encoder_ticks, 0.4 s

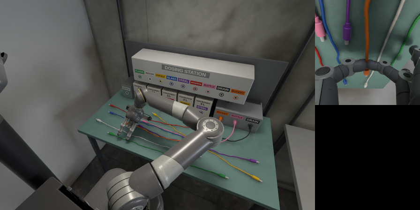R joints 32 80 93 116 -93 80 -131, 456 317 869, -11 36 -93, -98 -17 5, 0, tips 0 -13 158, 30 97 176, 0 7 161, -30 94 177. Torso joints 675. Base. Camera -73 -213 1648, 65 40 -65, 50 -86 -2
2416,2960,3107,3366,984,2964,559,0,0,-13,158,30,97,176,0,7,161,-30,94,177,675,0,0,2048

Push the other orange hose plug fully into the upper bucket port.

2501,2946,3192,3376,1034,2995,561,0,0,-3,152,30,95,176,0,-10,149,-30,94,177,675,0,0,2048
